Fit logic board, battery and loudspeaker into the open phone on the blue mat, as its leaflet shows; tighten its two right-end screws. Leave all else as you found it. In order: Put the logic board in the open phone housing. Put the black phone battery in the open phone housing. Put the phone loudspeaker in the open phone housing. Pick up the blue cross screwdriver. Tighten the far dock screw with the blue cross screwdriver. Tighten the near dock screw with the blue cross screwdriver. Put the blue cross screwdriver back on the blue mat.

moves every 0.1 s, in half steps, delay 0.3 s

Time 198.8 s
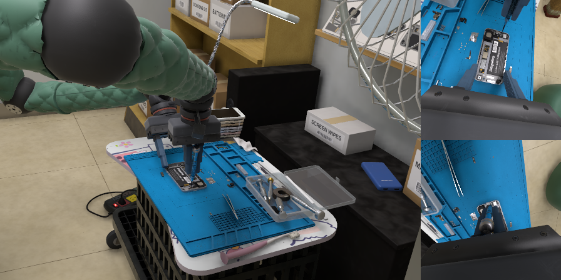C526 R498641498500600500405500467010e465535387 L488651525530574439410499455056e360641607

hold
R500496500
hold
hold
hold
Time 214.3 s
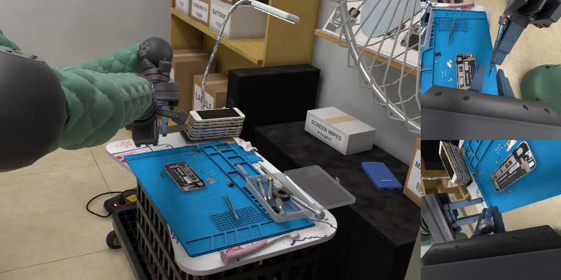C526 R474626509512573567509566426010e451545354 L475627515509571430401500488026e369636611

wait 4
L498500496500502500500
L500504491500502500491
L501506488
L501506488
hold
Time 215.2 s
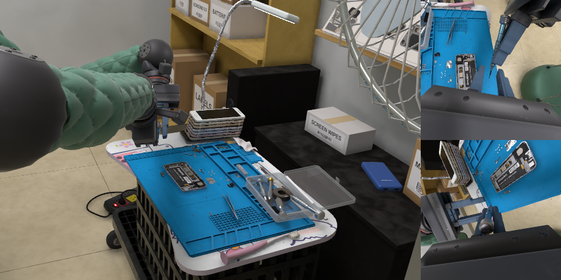C526 R474626509512573567509566426010e451545354 L475628515508571430401500488026e369636611

L498498496
L497498499497500499482
hold
L500498500500500500500
L500496500
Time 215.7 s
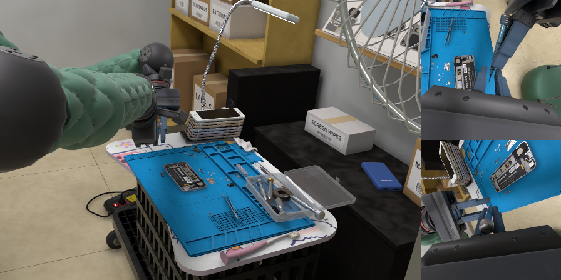C526 R474626509512573567509566426010e451545354 L475630512508571430401500488017e369637609

hold
R497498499499498498500
hold
hold
R497498499500500500516
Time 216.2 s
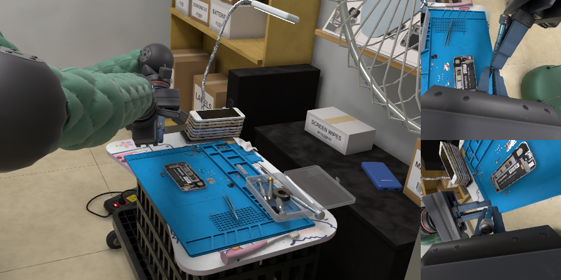C526 R474626509512573567509566426010e451545354 L475630512508571430401500489008e369637609

hold
hold
hold
hold
hold
R496494497
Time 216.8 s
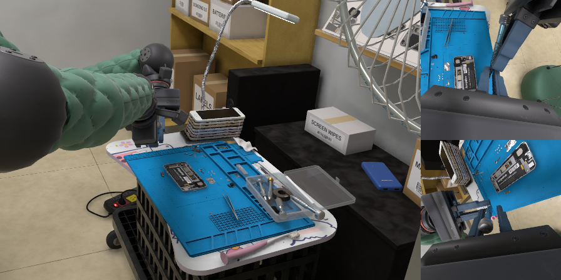C526 R474626509512573567509566426026e451545354 L475630512508571430401500489008e369637609

R496488493
R496478484
R494468472
R491458462
R491450457
R490452448496500500505e476460460 L497498504504500500500
